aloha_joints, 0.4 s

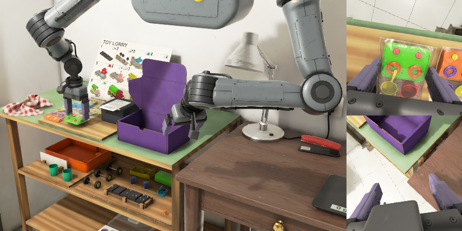R joints -17 28 -111 116 73 -27 -19, -20 30 165, 43 48 -76, 74 -67 0, 94. L joints -42 40 31 85 -64 -32 40, 135 593 54, 0 0 -100, 11 99 0, 87. Torso joints 592. Base. Camera -1147 -568 718, 81 45 -37, 48 -88 0
[-0.733, 0.707, 0.540, 1.479, -1.111, -0.560, 0.695, 0.93, -0.305, 0.491, -1.935, 2.024, 1.279, -0.478, -0.327, 1.00, 0.592, 0.000, 0.000, 0.000]

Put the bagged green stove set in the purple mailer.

[-0.870, 0.712, 0.689, 1.740, -1.292, -0.561, 0.854, 0.89, -0.305, 0.492, -1.935, 2.024, 1.279, -0.477, -0.327, 1.00, 0.592, 0.000, 0.000, 0.000]
